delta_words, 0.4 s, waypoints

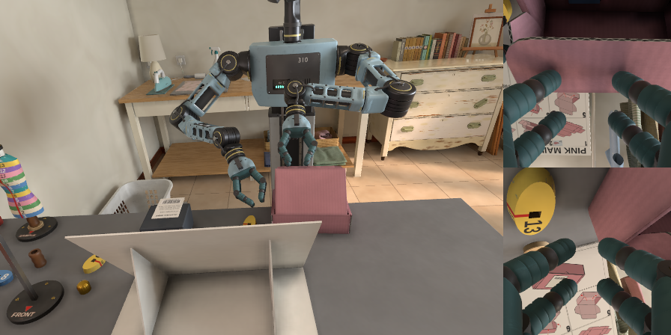R -19 487 713, 38 63 -68, 92 -31 23, 16, tips 18 -16 131, 19 16 131, -19 16 131, -19 -16 131. L 108 389 760, -5 69 -72, 100 0 -7, 36, tips 18 26 131, 19 -27 131, -19 -25 131, -19 25 131. Base. Camera 1332, -3 47 88, 100 6 0

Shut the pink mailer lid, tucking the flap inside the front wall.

R right 33 down 16 near 96 tipaway 19 ccw 8 tipright 13 open 1t500499500i500500500m500500500r500500500 L down 1 near 1 tipaway 0t500500500i500500501m500500500r500501500 B500500500
